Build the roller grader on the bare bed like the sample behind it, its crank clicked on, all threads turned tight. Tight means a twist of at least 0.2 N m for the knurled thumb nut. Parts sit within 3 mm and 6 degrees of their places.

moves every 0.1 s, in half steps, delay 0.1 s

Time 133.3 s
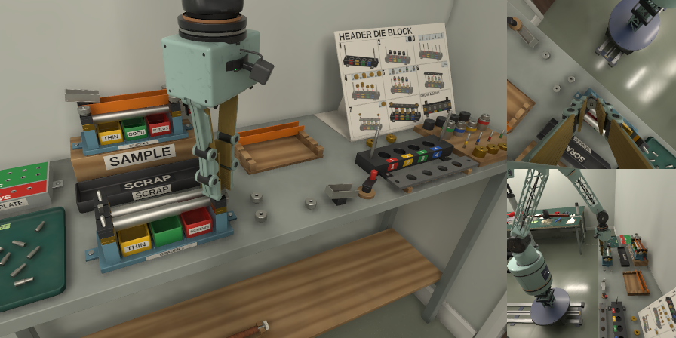C534 R487586371500600500440500420023e522406311

R500502500500578500500
R500502500500560500500
R500502500500530500500
hold
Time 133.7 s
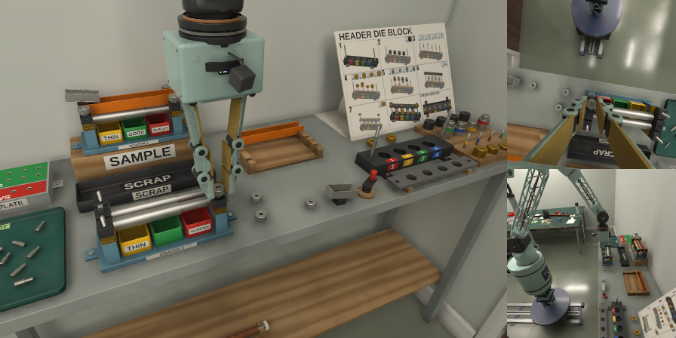C534 R487586371500600500409500458023e522406311

hold
R499502502501498498510
R499502502500498500505
hold
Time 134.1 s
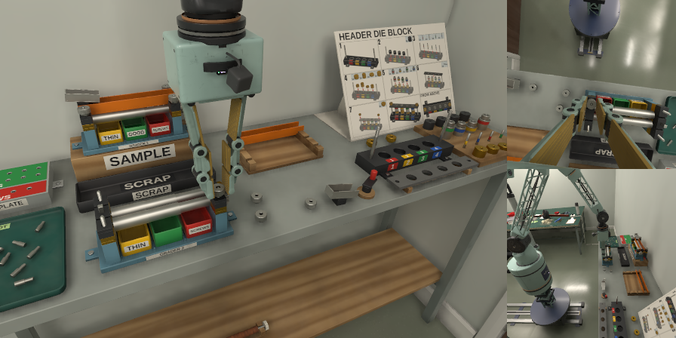C534 R487586371500600500409500459023e522406311

hold
hold
hold
R510500480
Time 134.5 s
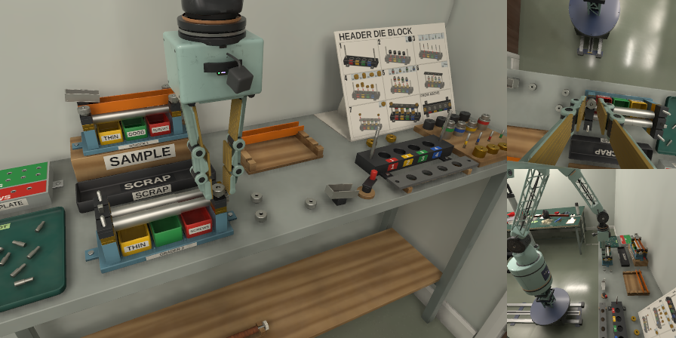C534 R487586371500600500409500459028e522406312

R517500472
R503498512
R480500561
R472502552
